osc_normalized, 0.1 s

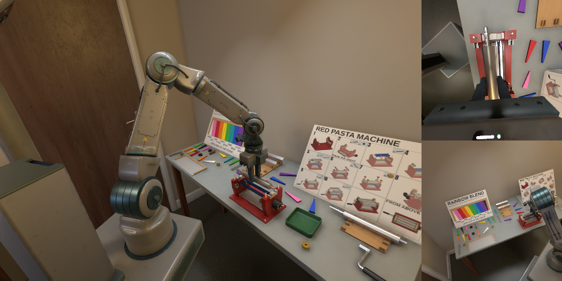R 401 -259 920, 0 0 -100, 87 -50 0, 24. Base. Camera -248 -415 1371, 82 42 -38, 40 -91 -13

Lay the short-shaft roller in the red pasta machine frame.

[0.003, 0.008, -0.015, 0.000, 0.000, 0.000, 1.00, 0.000, 0.000, 0.000]
